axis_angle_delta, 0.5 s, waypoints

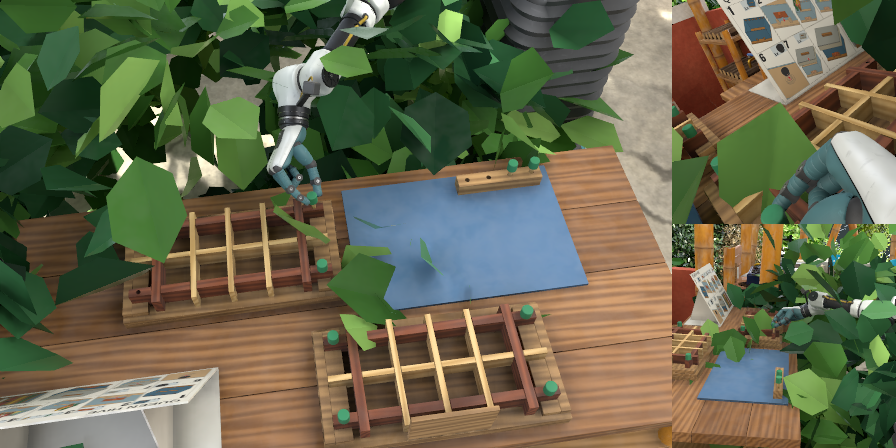R 548 -678 104, 68 43 -60, 54 -84 1, 6, tips 17 31 124, 16 60 126, 6 45 62, -10 43 56, -22 42 51. Base. Camera 1314 -686 1172, -54 4 -84, 13 99 -4

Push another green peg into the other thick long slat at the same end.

position: -0.1 0.1 -1.8; rotation: 0.19 0.98 0.10 0.5; gripper: 0.0; thumb: 0.0 2.1 -0.7; index: 0.4 -2.2 -0.9; middle: 0.0 0.0 0.0; ring: 0.0 -0.1 0.0; little: 0.1 -0.1 0.1
base: 0.0 0.0 0.0
